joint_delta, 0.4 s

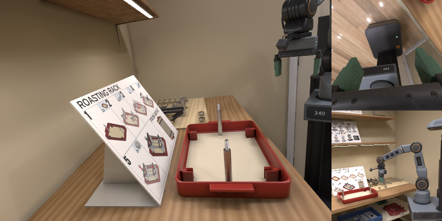R joints 15 3 112 0 65 -15, 420 -96 214, 0 0 -100, 0 -100 0, 94. Torso joints 519. Base. Camera 1180 44 332, -68 -68 -28, -67 73 -14

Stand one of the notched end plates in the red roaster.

R501501499500501499500 B532497405
